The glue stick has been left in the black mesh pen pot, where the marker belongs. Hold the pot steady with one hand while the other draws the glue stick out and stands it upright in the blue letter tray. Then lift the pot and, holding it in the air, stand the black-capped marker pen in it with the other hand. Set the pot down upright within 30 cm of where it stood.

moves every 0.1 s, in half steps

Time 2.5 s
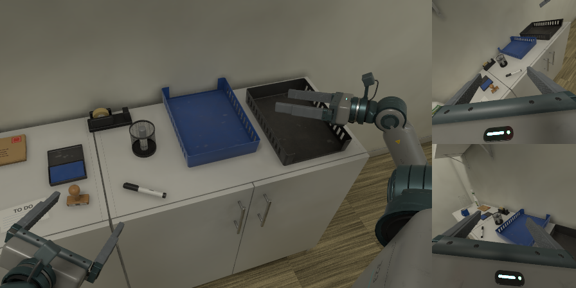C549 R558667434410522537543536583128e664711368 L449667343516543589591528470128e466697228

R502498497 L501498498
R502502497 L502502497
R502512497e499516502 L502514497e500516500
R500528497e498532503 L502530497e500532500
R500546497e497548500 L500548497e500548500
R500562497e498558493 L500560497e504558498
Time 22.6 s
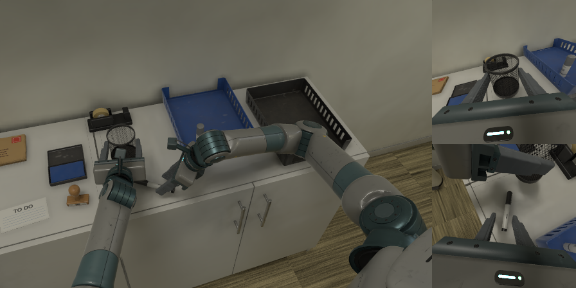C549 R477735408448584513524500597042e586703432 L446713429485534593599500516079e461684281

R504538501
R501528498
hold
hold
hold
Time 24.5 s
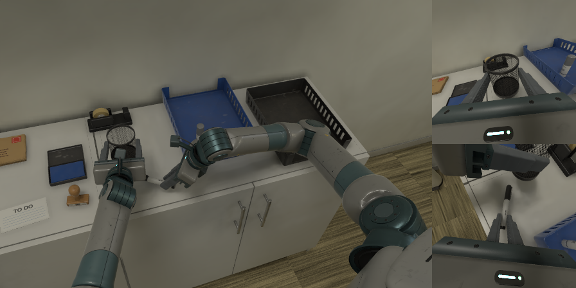C549 R479732409449585513526501597016e587701432 L446713429485534593599500516079e461684281

R549404524481526496500
R559430531472532494500
R559448534470536493500 L504498495
R556454532468538493500
R550458530469540492500
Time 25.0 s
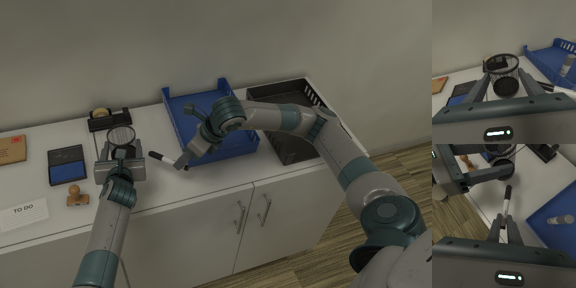C549 R490717415454589508546516587016e593692436 L446714429485534593599500516079e461684281

R544458528469540492500 L502496494
R538458526469538492500 L504496495
R531456525468538493500
R526456522468538493500 L504498495
R520458520468538493500
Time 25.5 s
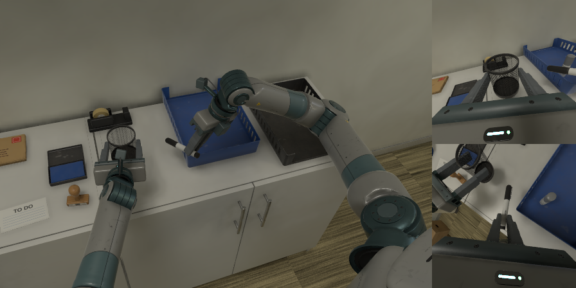C549 R497709421460591499569531566016e597687438 L446714429485534593599500516079e461684281

R514458518470538493500 L504498495
R507458515470538493500 L504496495
R500458513470540493500 L504496495
R493460510469540492500e478482503
R486458509468540493500e479472505 L504498495
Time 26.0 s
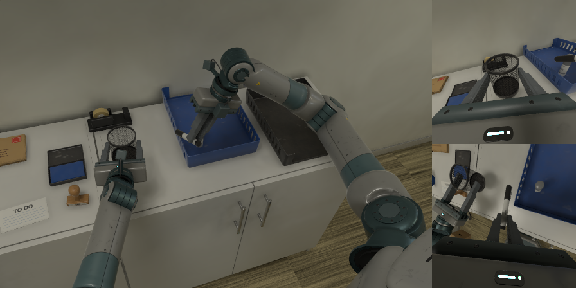C549 R498701425463592489585539536016e595684439 L447714428485534593599500516079e461685280

R480458507469538495500e475472504
R474458505469538495500e467480501
R468458503469538495500e457486498 L502498494
R462460501469538495500e454478498
R454458498469538495500e458472499 L502498494
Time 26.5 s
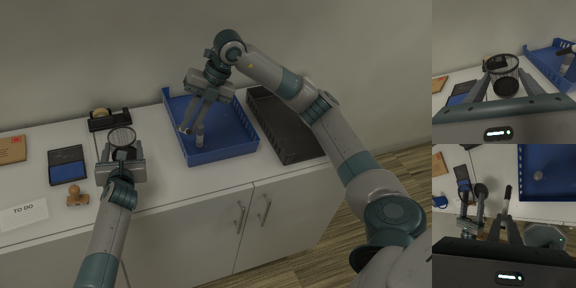C549 R493693426462590478592539502016e588679439 L447714428485534593599500516079e461685280

R448458496469540495500
R442458494469540495500
R436460492468540493500
R429460492469538492500 L504498495
R423460490469538495500
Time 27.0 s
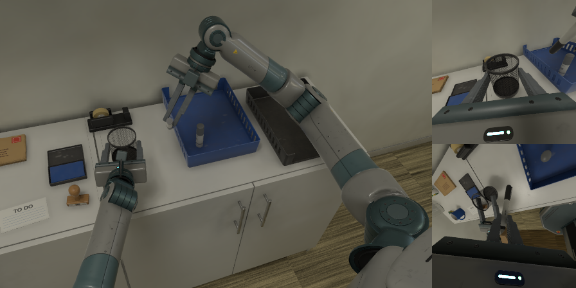C549 R480685426459586468590531468016e577675438 L447714428485534593599500516079e461685280

R415460487469538495500
R409460485469540495500 L504496495
R403460483469540495500
R396462483470540493500 L504498495
R393462480469538495500
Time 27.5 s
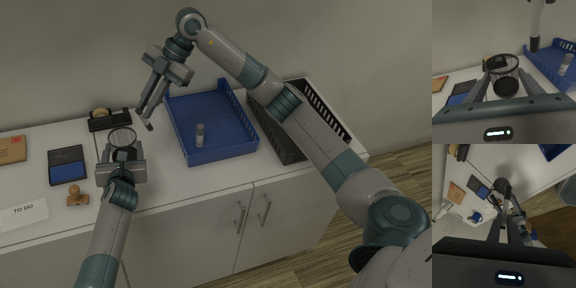C549 R461677424454580461578516440016e561671433 L447714428485534593599500516079e461686280

R391462482472538494500 L504498495
R401466482474534495500
R420472483480528497500 L504496495
R447482488487518498500 L504496495502502501500
R473488493
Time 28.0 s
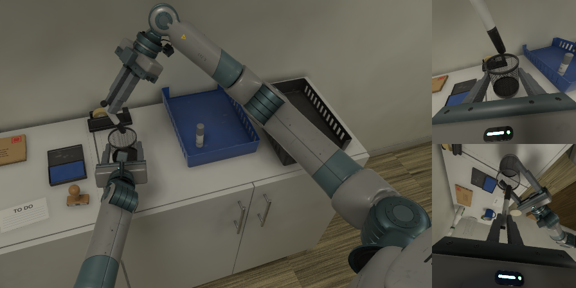C549 R442671421448575458563501423016e546665426 L447714427485534593599500516079e461686279

hold
L501498496500500500500
hold
hold
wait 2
R501516498
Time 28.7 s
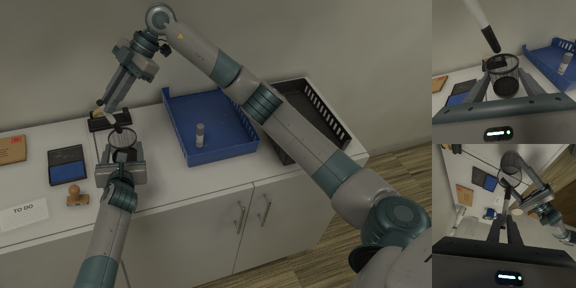C549 R441671421448574459562500422016e545665425 L447714427485534593599500515079e461686279

R502538501
R503566502
R505584504
R509594504
R510596503
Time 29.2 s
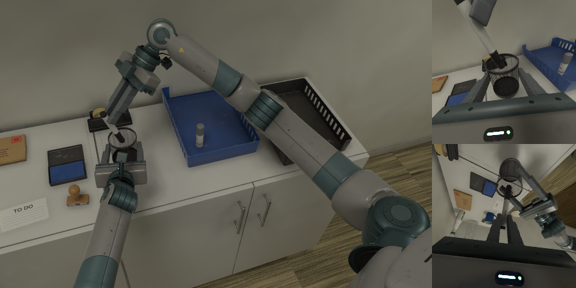C549 R441684422448574459562500422016e549673427 L447714427485534593599500515079e461686279

R510588503 L502496497
R510574500
R507556500
R506540499
R504522498
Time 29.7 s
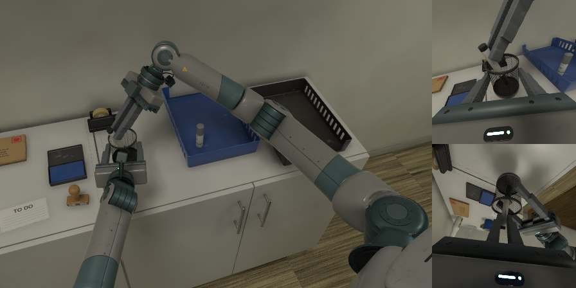C549 R443699423448574458562500422016e553682428 L447714427485534593599500515079e461686279

hold
hold
hold
R501496496500502500520
hold
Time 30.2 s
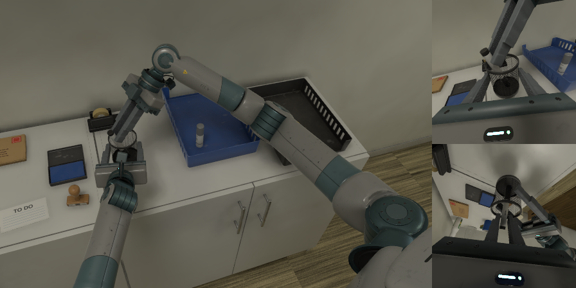C549 R443701423448574459562500422036e554683428 L447714427485534593599500515079e461686279

hold
R501498498
R503494500
R511480506
R522456514 L505500496
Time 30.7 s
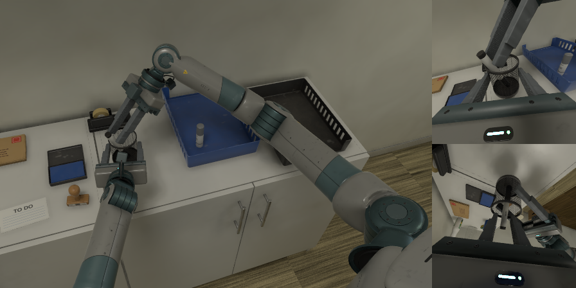C549 R443700423447574459562500421036e554683428 L447714427485534593599500515079e461686279

R537428525 L516514492500498500500
R548406533 L528534489
R554396538 L532554487500496500500
R553396536e503448510 L528566489
R545412530e502454507 L520562490
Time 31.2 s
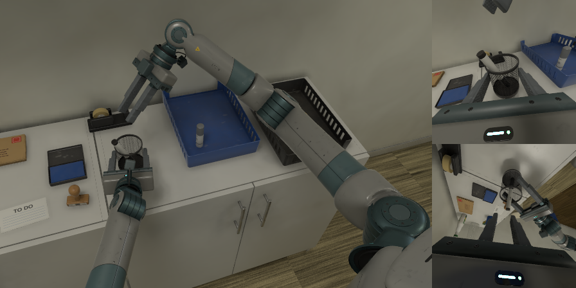C549 R452683430447574459561500421036e558674431 L452722426484534593599500517079e463695278

R533434522 L512552494
R519460511 L506536495
L504524498
hold
hold
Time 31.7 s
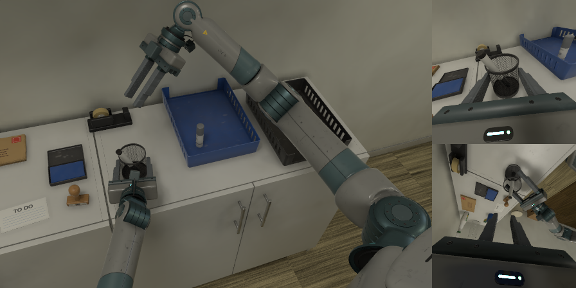C549 R456675433447574459561500421036e558669432 L453730426484534593598500517079e466702278

L502498497
hold
hold
L501498496500500500527
hold
hold
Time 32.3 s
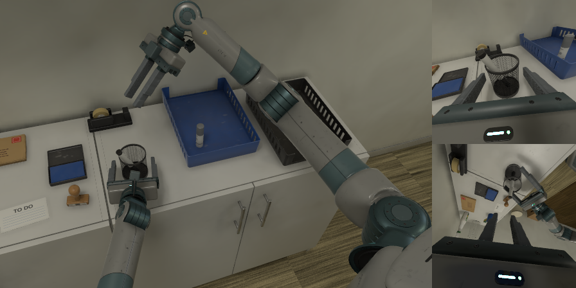C549 R456675433447574459562500421036e558669432 L453730425484534593598500517106e466702278

hold
L503492485
L508480466e481496471
L513464435e468498442
L517448406e456498415
L522438387e453498398
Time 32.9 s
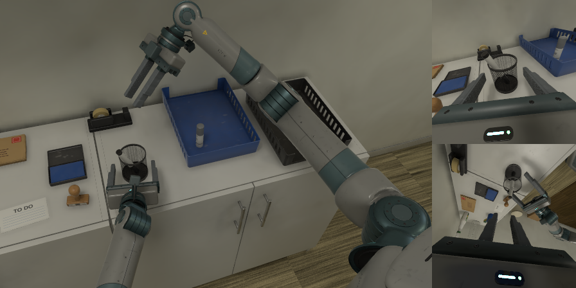C549 R456675433447574459562500421036e558669432 L454726417483534593598500518106e462702269

L523434378e454494394
L520438388e461490404
L517450410e471488424
L512466440e481488451
hold
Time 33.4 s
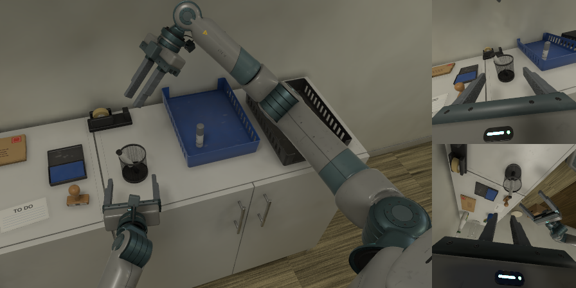C549 R456675433447574459562500421036e558669432 L458715397483534593598500518106e454701251

R502498497 L503492485
hold
hold
hold
hold
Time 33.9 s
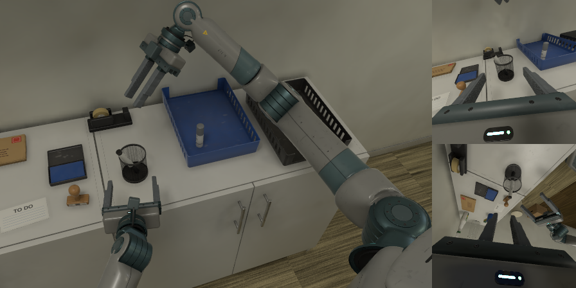C549 R456675433447574459562500421036e558669432 L458714395484534593598500517106e454701250

hold
hold
hold
hold
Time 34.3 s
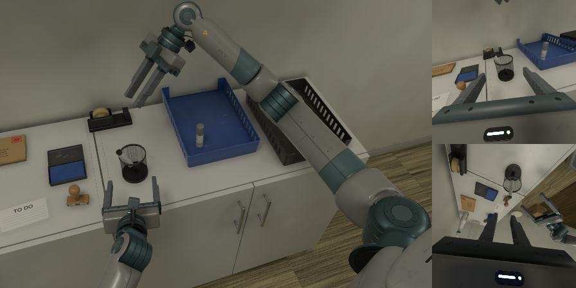C549 R456675433447574459562500421036e558669432 L458714395484534593598500517106e454701250

hold
hold
hold
hold
hold
L501498498
done
